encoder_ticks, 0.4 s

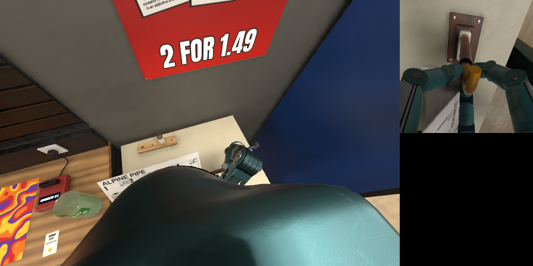R joints 68 -1 140 26 -107 153, 225 -234 210, -2 2 -100, -90 43 3, 9, tips 0 -14 152, 12 7 152, -10 6 151. Torso joints 828. Base. Camera 92 -25 856, 46 -19 -87, -38 -93 0
2817,2033,3640,2345,831,3789,9,0,-14,152,12,7,152,-10,6,151,828,0,0,2048

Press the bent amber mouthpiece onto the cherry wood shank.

2820,2021,3628,2347,855,3777,11,0,9,138,-18,-8,129,13,-7,135,828,0,0,2048
